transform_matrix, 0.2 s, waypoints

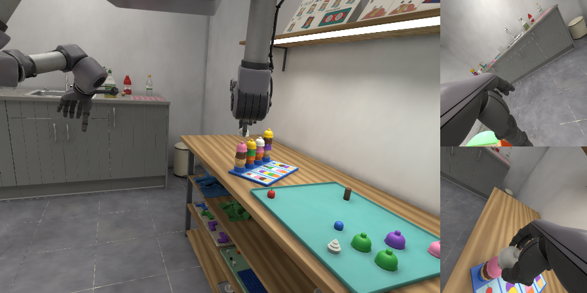R 500 -270 973, 0 0 -100, 100 0 0, 41, tips 15 17 125, 23 73 126, 5 72 125, -11 41 61, -27 39 55. L 312 333 1008, 9 22 -97, -76 -61 -21, 96, tips 15 12 123, 26 -105 124, 5 -106 125, -16 -106 122, -40 -102 103. Base. Camera -623 -117 1211, 96 -5 -27, -3 -100 8
right matrix: 0.005 1.000 0.004 0.500 1.000 -0.005 0.004 -0.270 0.004 0.004 -1.000 0.973; gripper: 0.041; thumb: 0.015 0.017 0.125; index: 0.023 0.073 0.126; middle: 0.005 0.072 0.125; ring: -0.011 0.041 0.061; little: -0.027 0.039 0.055
left matrix: 0.642 -0.762 0.090 0.312 -0.759 -0.614 0.215 0.333 -0.108 -0.206 -0.972 1.008; gripper: 0.096; thumb: 0.015 0.012 0.123; index: 0.026 -0.105 0.124; middle: 0.005 -0.106 0.125; ring: -0.016 -0.106 0.122; little: -0.040 -0.102 0.103
base: 0.000 0.000 0.000

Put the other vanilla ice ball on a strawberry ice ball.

right matrix: 0.005 1.000 0.006 0.500 1.000 -0.005 0.003 -0.269 0.003 0.006 -1.000 0.953; gripper: 0.026; thumb: 0.015 0.022 0.124; index: 0.023 0.070 0.125; middle: 0.005 0.070 0.125
left matrix: 0.642 -0.762 0.090 0.312 -0.759 -0.614 0.215 0.333 -0.108 -0.206 -0.973 1.008
